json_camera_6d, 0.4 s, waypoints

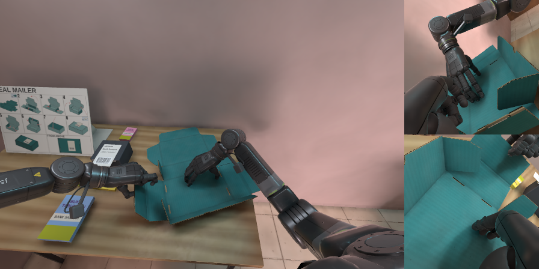R 3 182 684, -4 73 68, -97 15 -21, 96, tips 16 -11 122, 21 106 124, 4 107 125, -13 107 122, -28 104 102. L -188 182 566, 28 62 73, -88 47 -6, 31, tips 16 -15 107, 16 -78 107, 6 -44 75, -10 -40 66, -21 -39 60. Base. Camera 612, 1 -73 -68
{"right": {"position": [0.003, 0.182, 0.684], "rotation": [0.250, 0.668, -0.701, -0.967, 0.145, -0.207], "gripper": 0.096, "thumb": [0.016, -0.011, 0.122], "index": [0.021, 0.106, 0.124], "middle": [0.004, 0.107, 0.125], "ring": [-0.013, 0.107, 0.122], "little": [-0.028, 0.104, 0.102]}, "left": {"position": [-0.188, 0.182, 0.566], "rotation": [0.379, 0.629, -0.679, -0.881, 0.470, -0.057], "gripper": 0.031, "thumb": [0.016, -0.015, 0.107], "index": [0.016, -0.078, 0.107], "middle": [0.006, -0.044, 0.075], "ring": [-0.010, -0.040, 0.066], "little": [-0.021, -0.039, 0.060]}, "base": [0.000, 0.000, 0.000]}

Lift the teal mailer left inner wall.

{"right": {"position": [0.006, 0.190, 0.690], "rotation": [0.249, 0.659, -0.710, -0.969, 0.167, -0.185], "gripper": 0.087, "thumb": [0.014, -0.008, 0.123], "index": [0.021, 0.106, 0.124], "middle": [0.005, 0.092, 0.127], "ring": [-0.013, 0.107, 0.122], "little": [-0.028, 0.104, 0.102]}, "left": {"position": [-0.133, 0.157, 0.567], "rotation": [0.380, 0.629, -0.678, -0.908, 0.392, -0.146], "gripper": 0.031, "thumb": [0.016, -0.016, 0.106], "index": [0.015, -0.078, 0.107], "middle": [0.006, -0.044, 0.075], "ring": [-0.010, -0.040, 0.067], "little": [-0.021, -0.039, 0.060]}, "base": [0.000, 0.000, 0.000]}
